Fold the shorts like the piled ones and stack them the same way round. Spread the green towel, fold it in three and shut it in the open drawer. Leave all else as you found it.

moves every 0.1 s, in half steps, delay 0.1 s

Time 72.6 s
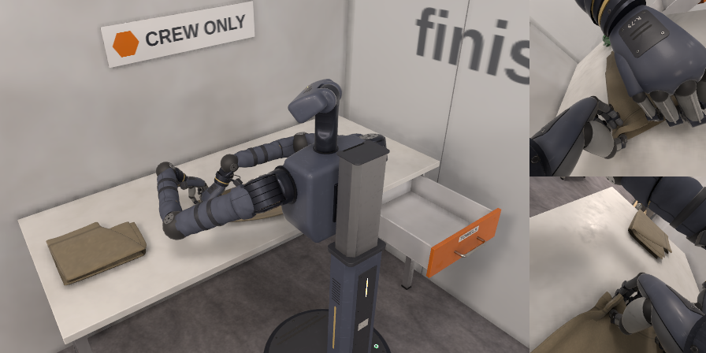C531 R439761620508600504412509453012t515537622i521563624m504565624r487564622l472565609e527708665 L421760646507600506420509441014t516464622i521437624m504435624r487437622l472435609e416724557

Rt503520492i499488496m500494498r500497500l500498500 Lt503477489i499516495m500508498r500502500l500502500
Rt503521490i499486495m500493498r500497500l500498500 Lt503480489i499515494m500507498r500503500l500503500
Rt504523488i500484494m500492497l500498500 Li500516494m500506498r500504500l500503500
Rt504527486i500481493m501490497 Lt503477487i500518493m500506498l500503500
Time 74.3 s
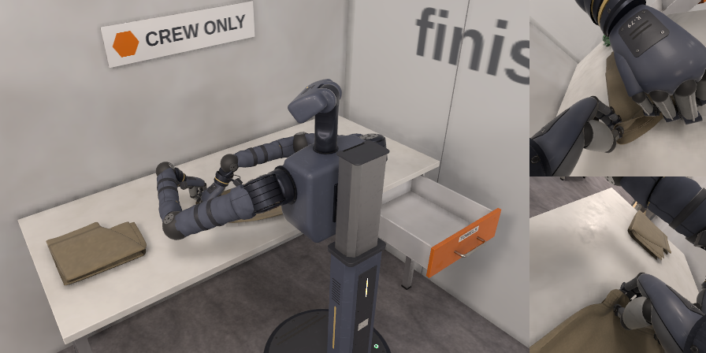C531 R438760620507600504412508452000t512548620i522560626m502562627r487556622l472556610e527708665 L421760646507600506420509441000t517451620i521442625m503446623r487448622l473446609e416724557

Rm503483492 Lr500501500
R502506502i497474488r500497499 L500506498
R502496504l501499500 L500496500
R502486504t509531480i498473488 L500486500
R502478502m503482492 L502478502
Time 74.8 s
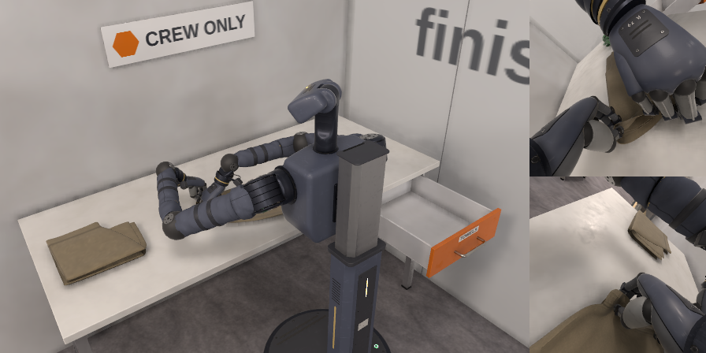C531 R439760620507600504412509452000t512548620i522560626m502563627r487555622l472555610e527708665 L421760646507600505420509441000t517451620i521442625m503446623r487449622l473446609e415724557

R504474500 L504472502m501508497
R504472502r501497499l500499500 L504472502t504471481l500501500
R502472502m501481491 L502474502i498526488
R502474502 L502474502t504470481
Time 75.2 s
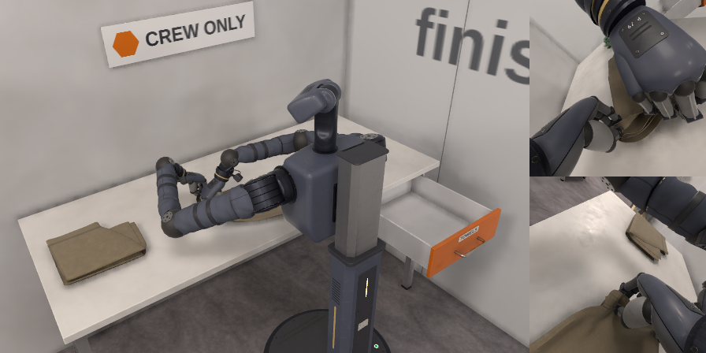C531 R439755620508600504412509453000t513548620i524559626m504563628r487554622l473554610e527705667 L421755646507600505420508441000t517451620i522442625m503447623r487449621l472446609e415722558

R502478500 L502476502m501508496r500501500
R502486500 L502486500i498527487l500501500
Rt508532479 Lt504470480m502509496
hold
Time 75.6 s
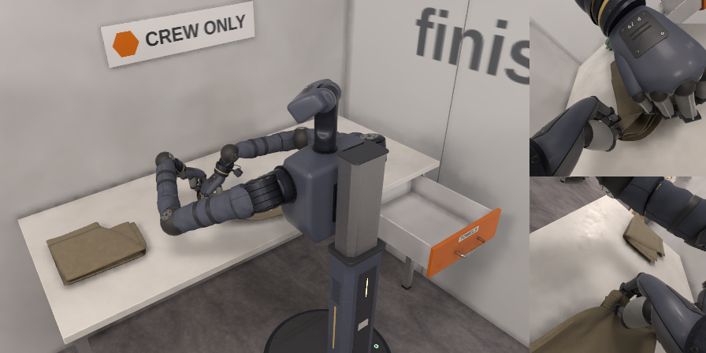C531 R440750621508600504412509453000t513548620i524559626m502562627r488553622l473554610e527703667 L422750647507600505420508441000t517451620i521442626m503447623r487450622l472447609e414720558

Ri496473487
hold
Lt503469480m500509495
L500502500r500501500
Rt509532480 L500502502
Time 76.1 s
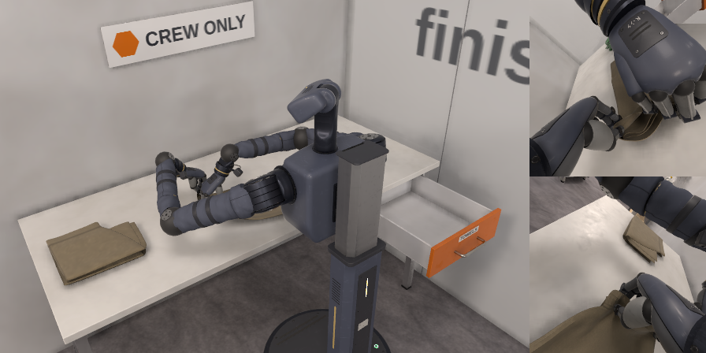C531 R440750621508600504412509453000t512548620i522560626m502562627r488553622l473554610e527703667 L422750647507600505420508441000t518451620i523442626m505447624r487450621l472448609e414720558

hold
Li496528487
hold
Ll500501500
Lt503469479
R500498500 L500498500
R509480505500500502500e507482511 L509480505
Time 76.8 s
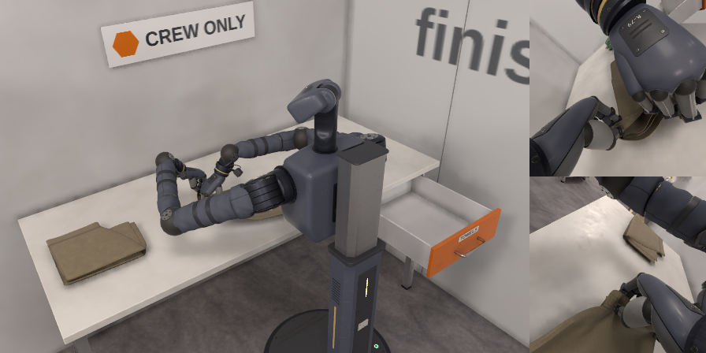C531 R440750621508600504412509453000t512549620i522560626m502563628r488553622l473554610e527703667 L422750647507600505420508441000t518450621i523442626m504447624r487451621l472449609e414721558

R517456510498500504500e519454526 L519458510
R526446515497500504500e524452529 L528446515498500502500
R530446516497500504500 L530444516
R530448516497500504500 L530448516498500502500
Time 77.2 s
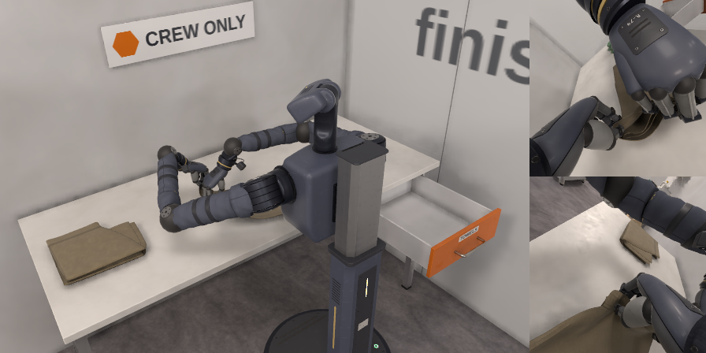C531 R443743623505600503412506452000t512549620i522560626m502563628r488553622l473554610e531696672 L425743649506600505420508441000t518450621i522442626m504447624r487451621l472449609e414718561

R530450516497500504500 L530452518
R532454518498500504500 L533454520498500502500
R535454522498500504500 L535454520
R539456523497500504500 L539454521498500502500e502474532
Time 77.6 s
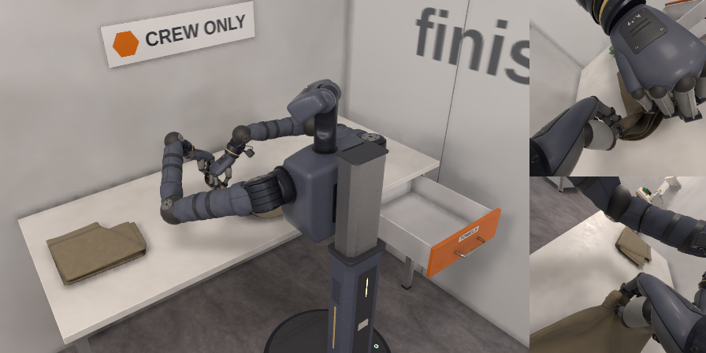C531 R449732626501600501412502452000t512549620i522560626m502563628r488553622l473554610e538692677 L432732653504600503420506440000t518450621i522442626m504447624r487451621l472449609e414714567

R541456523497500504500 L541456523
R541458525497500504500 L543460525498500502500
R543462525497500504500 L544462527
R546466527497500504500 L544466527498500502500
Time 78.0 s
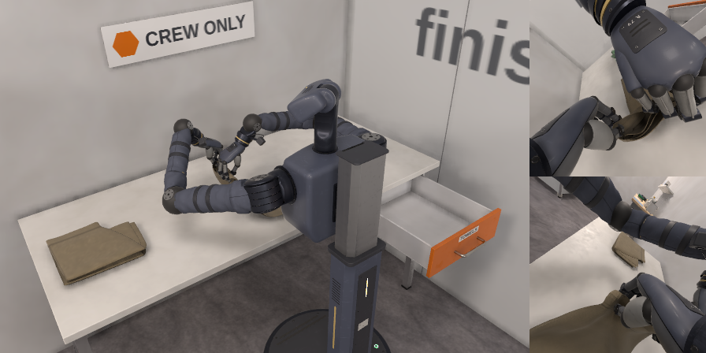C531 R458722631497600499412497452000t512549620i522560626m502563628r488553622l473554610e548690683 L441723658503600502420503441000t518450621i522442626m504447624r487451621l472449609e415709575

R546470527497500504500 L546470527
R546474529497500504500 L548474528500500502500
R548476528497500504500 L548476528498500502500
R550478530497500506500 L550478528498500502500
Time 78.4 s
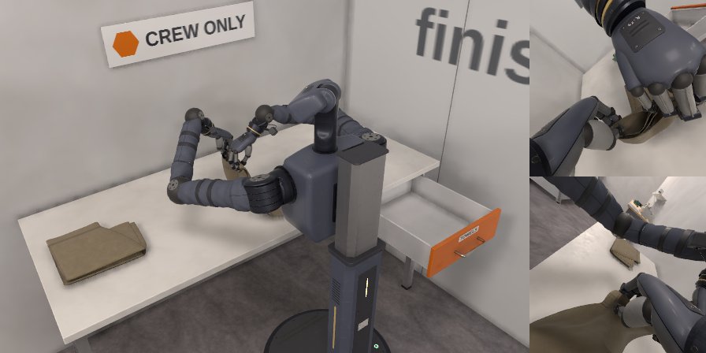C531 R468716637493600496412492453000t512549620i522560626m502563628r488553622l473554610e560690687 L450716664501600501420502440000t518450621i522442626m504447624r487451621l472449609e418706584

R552480532497500506500 L552480530498500502500
R554482532497500504500 L552482532
R554484532497498504500 L552484532498500502500
R552488532497500504500 L552488530
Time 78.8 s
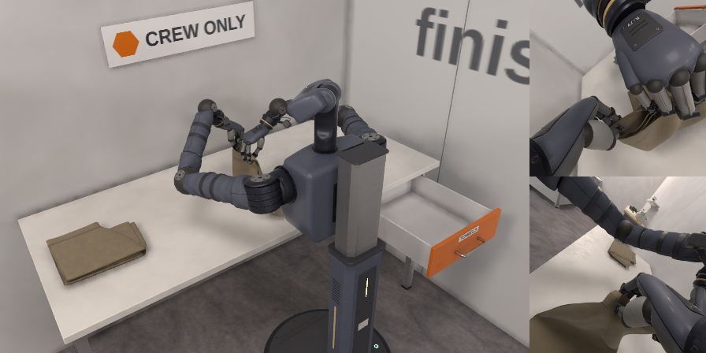C531 R478712643489599494413487453000t512549620i522560626m502563628r488553622l473554610e574691690 L460712670500600500420500440000t518450621i522442626m504447624r487451621l472449609e423702593

R552494532497500504500 L552492530500500504500
R552500530497500506500 L552498532500500504500
R552504532497500506500 L552504532498500502500e531482537
R554510532497500506500 L552510532498500502500
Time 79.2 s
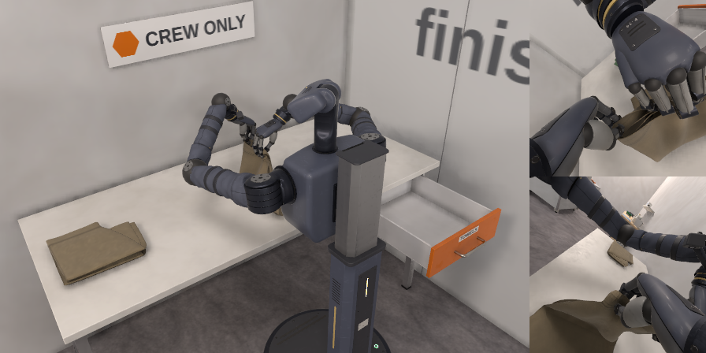C531 R490710651484598492414482453000t512549620i522560626m502563628r488553622l473554610e589695689 L473710677497600499420497441000t518450621i522442627m504447624r487451621l472449609e430699602

R554514532497500504500 L552514530498500502500
R552518530497500504500 L552518530498500502500
R550520530497500504500 L550520530
R550522530497498506500 L550522528500500502500
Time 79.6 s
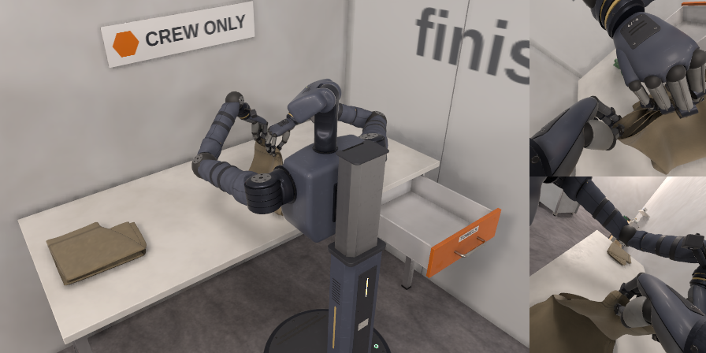C531 R502713658479597489414476454000t512549620i522560626m502563628r488553622l473554610e605698686 L485713684495600496420494441000t518450621i523442627m504447624r487451621l472449609e438697609

R548524528497500506500 L548526528498500502500
R546528527497500504500 L546528527498500502500
R544530527497500504500e557498471 L543530525e531496522
R542534527497500504500 L541534525500500502500e524484517
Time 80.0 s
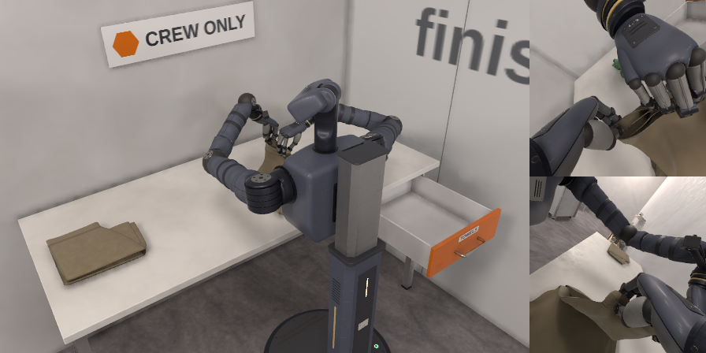C531 R513718664475596487416471454000t512549620i522560626m502563628r488553622l473554610e619701680 L495718691494600495420492441000t518450621i523442627m504447624r487451621l472449609e446698615

R541538525497500504500 L541538525500500502500e524478517
R541542523497500504500 L541542523500500502500e524478515
R541546523498500504500 L539544521498500502500e528482515
R537546522498500504500 L537544522e532482518
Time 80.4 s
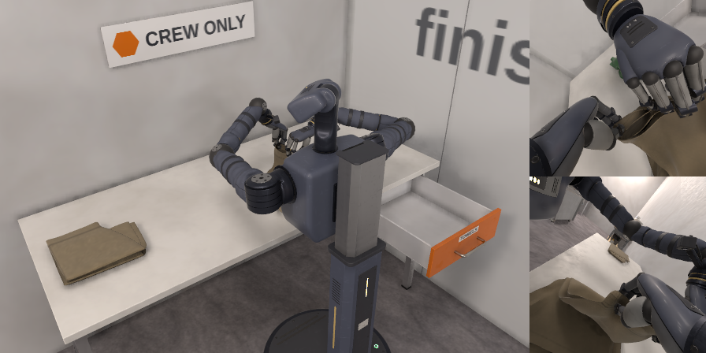C531 R522726670471594484417467455000t512550620i522560626m502563628r488553622l473554610e630700673 L504727696492600494420490441000t518450621i522442627m504447624r487451621l472449609e452694618

R535546520497500504500 L533546520500498502500e530488514
R532548518497500504500 L530546518500498502500e534500516
R530548518498500504500 L530548516e538512515
R528550517498500504500e514502486 L528550517500500502500e540520515
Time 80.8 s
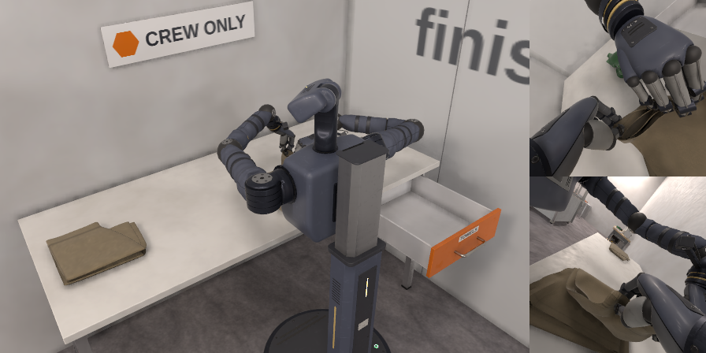C531 R529737674467593482418463456000t512550620i522560626m502563628r488553622l473554610e637700668 L512737700490599493420488441000t518450621i522442627m504447624r487451621l472449609e459691622

R528554515498500504500 L526552515500500502500e540524513
R526556515497500504500 L526556513498500502500e544530511
R524552515497500504500 L522552513e544522511
R515538508 L515538508
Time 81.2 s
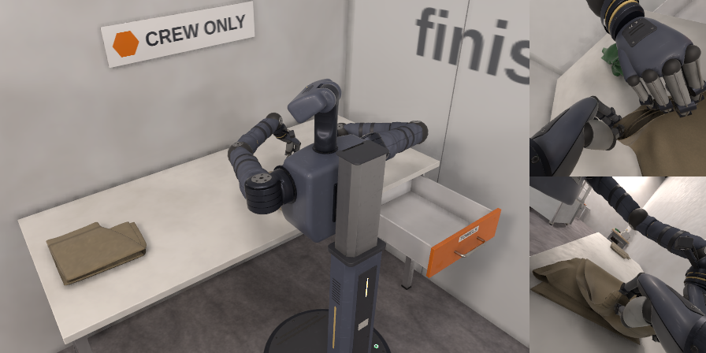C531 R535748678464591481420459457000t512550620i522560626m502563628r488553622l473554610e639701665 L518749704489599492420486441000t518450621i522442627m504447624r487451621l472449609e469696624

hold
hold
hold
hold
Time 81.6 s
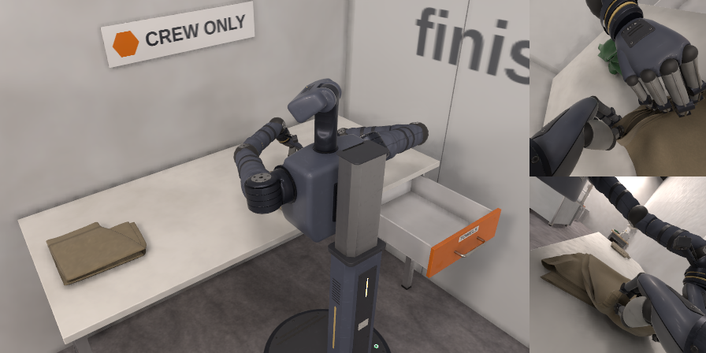C531 R537753679463591480420458457000t512550620i522560626m502563628r488553622l473554610e639702665 L520754705489599492420486441000t518450621i522442627m504447624r487451621l472449609e472698625

hold
R504500500500500502500 L506502503503500496500
R506502501 L513502506507500491500
R506502501 L515504508507500489500
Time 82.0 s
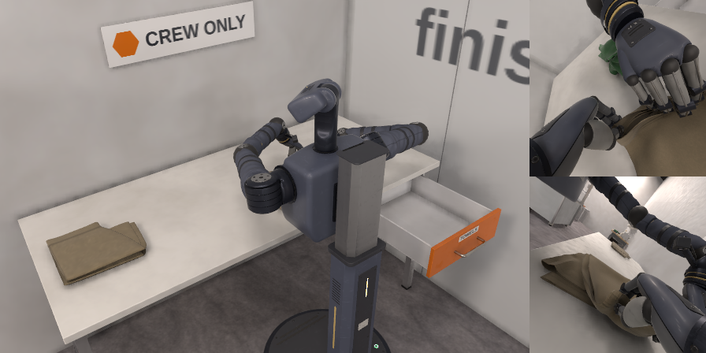C531 R538753679463591480420458457000t512550620i522560626m502563628r488553622l473554610e640702665 L520754705490599493420488441000t518450621i522442627m504447624r487451621l472449609e472699625

R506502501 L517504508507500489500
R506502501 L517504508509500489500
R508504501 L515504508509500489500
R506502501 L515502508509500489500
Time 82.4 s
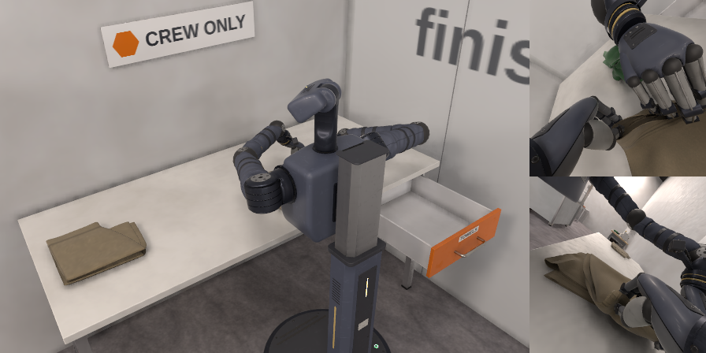C531 R539754679462590480420457457000t512550620i522560626m502563628r488553622l473554610e640701664 L524755707498600499420498440000t518450621i522442627m504447624r487451621l472449609e471702624

R506502501 L515502508509500489500
L509502505505500493500
hold
R500500500 L500500500
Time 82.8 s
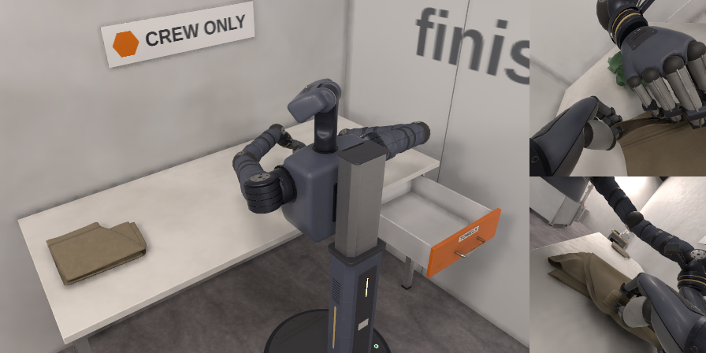C531 R540755679462590480420457457000t512550620i522560626m502563628r488553622l473554610e641701664 L527755709505600504420507441000t518450621i522442627m504447624r487451621l472449609e471705623

hold
Rt509530480
R502498502t507521488i498477491m503484493r500499500l500501500 L502500502502500498500t501478487i497522490m500506497r500498500l500498500
R504498502t505501499i498490496m502491495r500504500l500505500 L504500502t499498499i498509496m500499500r500493500l500494500
R504498502t503486504i497499499m502496497r500507499 L504498502502500498500t497514503i498500498m500494501r500492500l500491500
R504498502t502485504l500505499 L506498501502500496500t497515504i498500499m500494501r500492500l500492500
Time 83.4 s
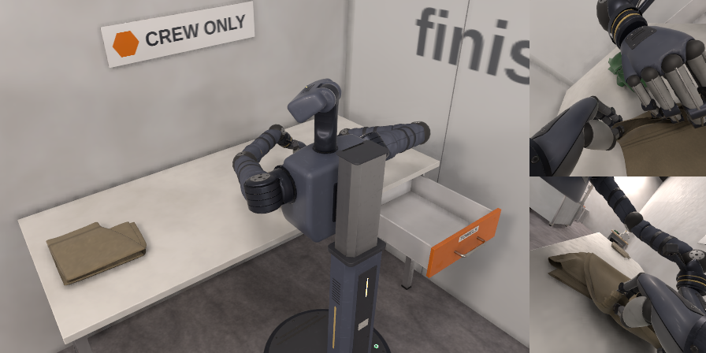C531 R541754680462590480420457457000t513548621i527558626m503563628r487554622l472555610e641700664 L528755710506600505420508441000t518451621i523442627m504447624r487448621l472447609e471705623

R504498503t503484503i497504499m501500498r500507500l500506499 L506498501502500496500t497520504i499496499m500491501r500492500l500493500
R504498503t501489501r500504500l500506500 L504498502504500498500t499512502i500496500m500495501r500495500l500495500e494494501
R504498502i499506500m500505500r500505500l500507500 L502498502504500498500t500507500i500494500m500495500r500494500l500494500
R504498502t500498500m500504501l500505500 L502500502502500496500t501501499i500497500r500497500
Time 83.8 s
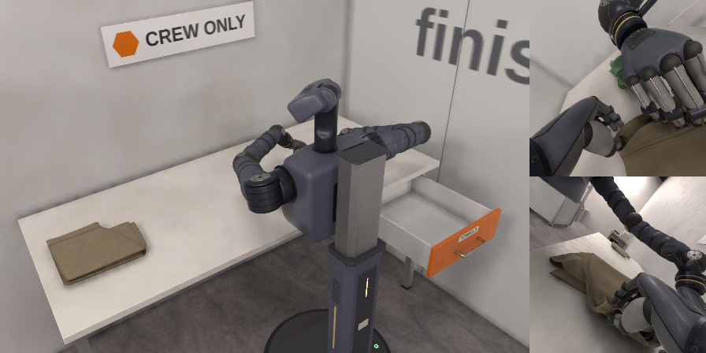C531 R542754680462590480420457457017t516529625i520561625m504561625r488562621l472562609e641700664 L529755710508599507420511441017t514470625i521439625m504438625r487438621l472437609e471705623

R504498502t500499500i501504501m500505501r500505500l500505500 L504500502502500496500t500502499i500495500m500495499r500495500l500495500
R504498502t500499499i501504500m500504500r500504500l500505500 L504498502m500496500
R504498502t500497500i501504500m500505500r500505500l500505500 L502498502502500498500t500505500i500495500m500495500r500495500l500495500
R504498502i500503500r500503500 L502498502504500498500
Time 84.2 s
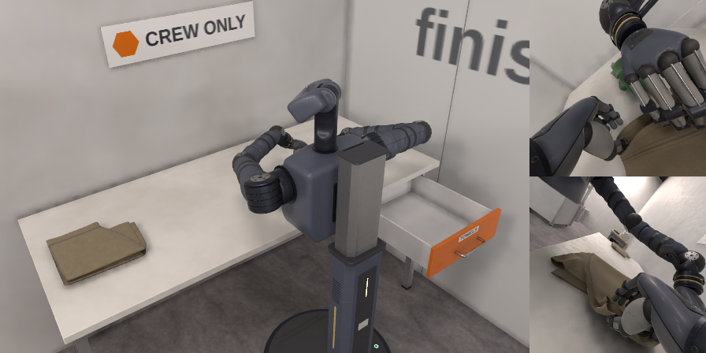C531 R543754681462590480420457457025t515526625i521567626m504567625r487568621l472569609e642699663 L530755711511599508420513441024t515472624i521433625m504433625r487433621l472431609e471706623

L502500502502500498500
hold
hold
hold
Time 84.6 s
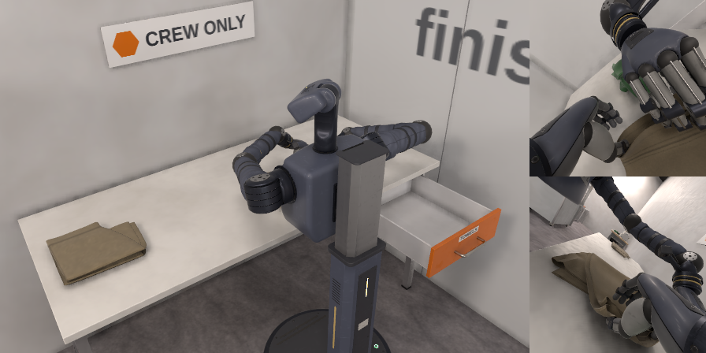C531 R543753681462591480420457457031t515524625i521570626m504570625r487570621l472572609e642699663 L531755711512599509421515441031t515476624i521430625m504430625r487430621l472428609e471706623

R504484503502500496500t500497500i500503500m500503500r500503500l500503500 L502482500503498496500t500503500i500497500m500497500r500497500l500497500e486488500
R511468507503502494500 L504466502505498493500t500505500i500495500m500495500r500495500l500495500e477476497
R511460505505504493500t500495500i500505500m500505500r500505500l500505500 L502462500505498493500t500505500i500495500m500495500r500495500l500495500
R508462501503504494500t500498500i500502500m500502500r500502500l500502500 L502462498505498493500t500504500r500496500l500496500
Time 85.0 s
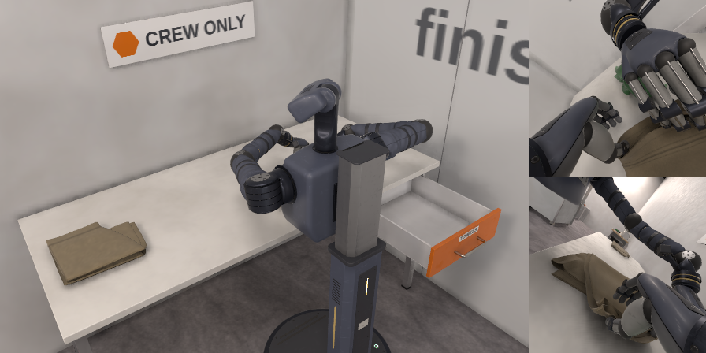C531 R544750682465592481419460457035t515522625i521572626m504572625r487573621l472575609e643697663 L531751711515598511422519441036t515478624i521428625m504427625r487427621l472425609e468704623

R504464498503508492500t500497500i500504500m500503500r500503500l500503500 L498462498502496498500t500504500i500498500m500498500
R502466496505512487500r500502500l500502500 L494464497i500497500m500497500r500497500l500497500
R503466492505512487500t500497500i500503500m500503500r500503500l500503500 L491466491498496502500
R505466487505512487500t500497500i500502500l500503500 L487466490498494502500t500502500i500497500m500497500r500497500l500497500
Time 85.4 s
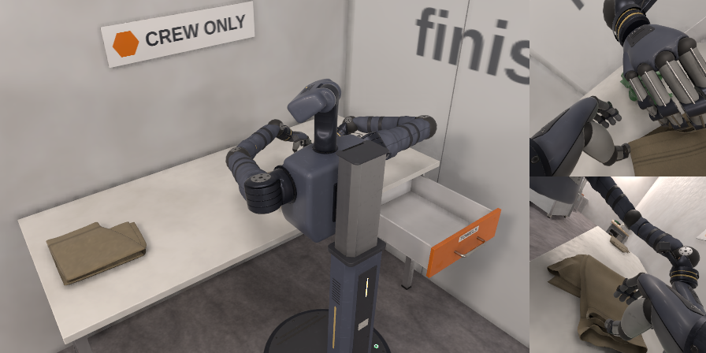C531 R546742682470594486414467461043t515518625i521576626m504576626r487576621l472578609e645692660 L531743711516598513423521440045t515483624i521424625m504424625r487423621l472421609e465700623

R504468485505514487500t500497500i500502500m500503500r500503500 L482466488498496502500
R504468485505514489500t500497500i500503500l500503500 L478468485496496502500t500503500i500498500m500498500r500498500l501498500
R506468483505512489500m500502500r500502500 L474470481496496502500
R506472483505512489500 L472472481498496502500e466474488
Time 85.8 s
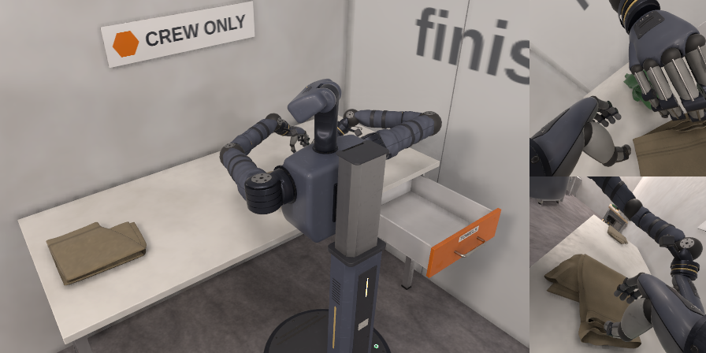C531 R547735679478597492408477469049t515515625i521579626m504579626r487579621l472581609e648687657 L527736708514598512425519436050t515485624i521421625m504421625r487420621l472418609e459695621

R503484490503508492500r500501500 L482482488e479480492
hold
R500500502500500500500
hold
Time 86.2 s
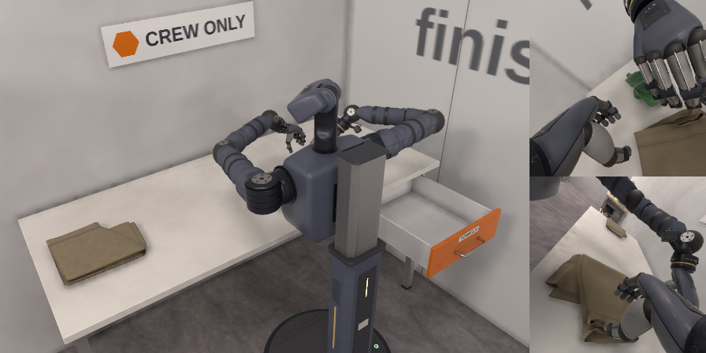C531 R548732677483599496405483474051t515514625i521580626m504580626r487580621l472583609e649685655 L523732706513598512426518435052t515487624i521420625m504420625r487420621l473417609e455691620

hold
L500498498 B500500497
R500500498 B500500491
B500500484
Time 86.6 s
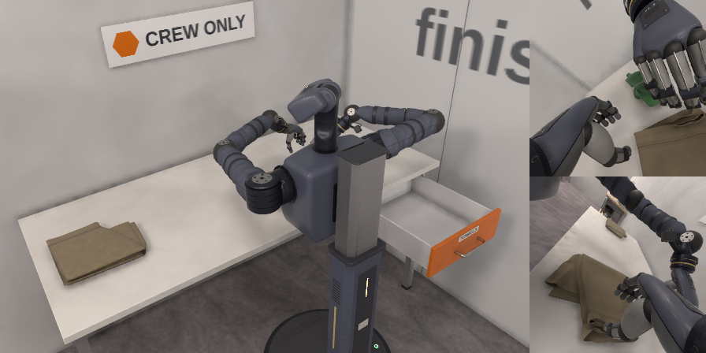C531 R548731677483598496405483474051t515514625i521580626m504580626r487581621l472583609e650685655 L524732706513598512426517435052t515487624i521420625m504420625r487420621l473417609e455691620

B500500478
R502500500 L502500500 B500500472
B500500466
B500500460
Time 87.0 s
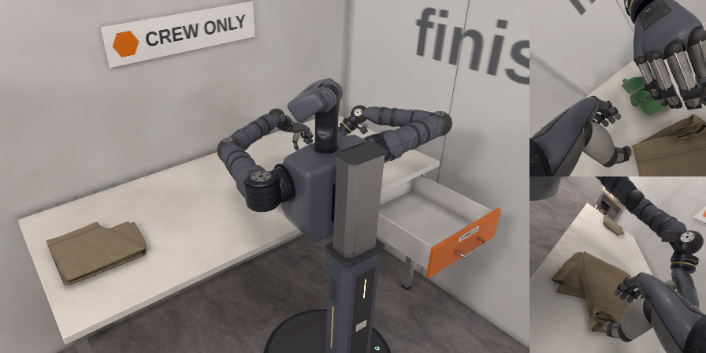C531 R556732677483598497404483480051t515514625i521580626m504580626r487581621l472583609e655685648 L533732707514598511422517440052t515487624i521420625m504420625r487420621l473417609e459691626

R502500500 L502500500 B500500454
B500500449
B500500444
B500500440
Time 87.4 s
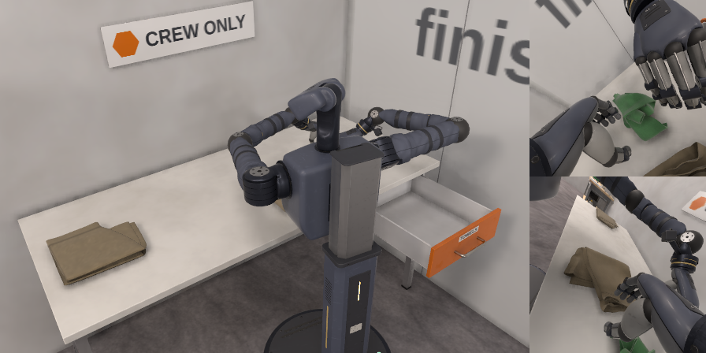C531 R572732674483598499402483494051t515514625i521580626m504580626r487581621l472583609e666684632 L553732707515598509415517451052t515487624i521420625m504420625r487420621l473417609e468691637

B500500436
B500500432
B500500428
L502498498 B500500425
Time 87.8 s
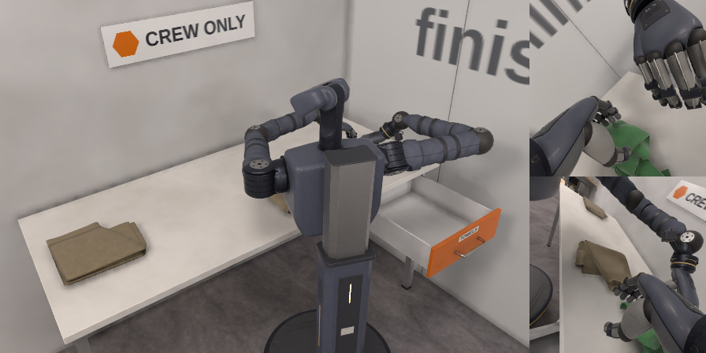C531 R593732667483598502402483513051t515514625i521580626m504580626r487581621l472583609e678684607 L581732703516598506407517469052t515487624i521420625m504420625r487420621l473417609e485691650

R502498498 B500500422
B500500420
L500500500 B500500418
B500500416
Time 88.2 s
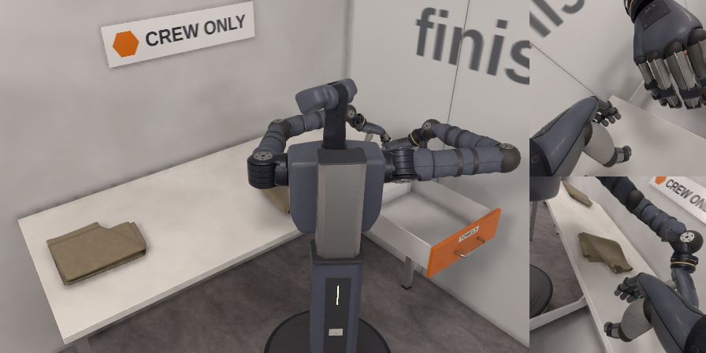C531 R617732653484598506408483535051t515514625i521580626m504580626r487581621l472583609e685684574 L614732690517598501402517491052t515487624i521420625m504420625r487420621l473417609e507691662

B500500415
B500500416
B500500416
R498500500 B500500416
